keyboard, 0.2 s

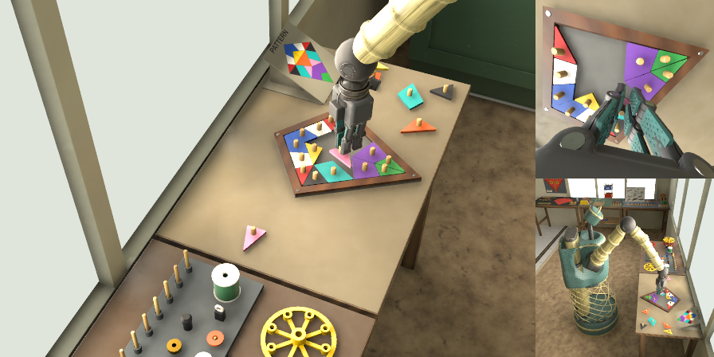R 160 1205 1204, -1 100 -1, 48 -1 -88, 11. Base. Camera 1281, -1 74 67, 100 2 0

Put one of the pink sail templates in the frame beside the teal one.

> d6 f5 w3 e2 x4
